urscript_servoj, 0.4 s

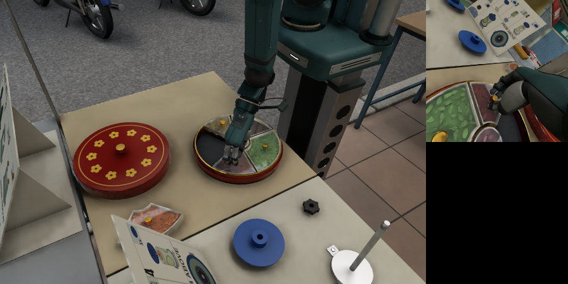R joints -30 47 141 -48 0, 380 204 56, 3 2 -100, 86 50 4, 17, tips 15 31 125, 24 61 126, 7 63 126. Torso joints 729. Base. Camera 700 705 701, -31 -64 -70, -90 44 1
servoj([-0.5260, 0.8210, 2.4687, -0.8302, 0.0010])
rq_move(211)
set_thumb([0.015, 0.031, 0.125])
set_index([0.024, 0.061, 0.126])
set_middle([0.007, 0.063, 0.126])
set_torso([0.729])
set_base([0.000, 0.000, 0.0000])

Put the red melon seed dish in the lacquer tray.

servoj([-0.5133, 0.7452, 2.4574, -0.7280, 0.0317])
rq_move(85)
set_thumb([0.016, 0.000, 0.124])
set_index([0.024, 0.089, 0.126])
set_middle([0.007, 0.091, 0.125])
set_base([0.000, 0.000, -0.0001])
